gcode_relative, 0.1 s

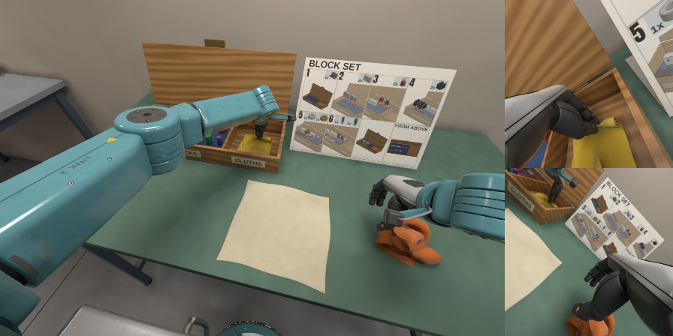R 421 -210 104, 0 0 -100, 100 1 0, 46, tips 15 16 124, 21 77 126, 4 78 125. L 712 111 41, 4 1 -100, -94 -34 -4, 0, tips 12 -39 125, 22 -47 125, 8 -51 125. Base. Head 12 48. Camera 148 17 493, 66 14 -74, 21 -98 0

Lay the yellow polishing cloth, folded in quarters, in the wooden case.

T2 G91 G1 X2.5 Y0.2 Z-2.3 A0.0 B-0.1 C1.3 S0.0
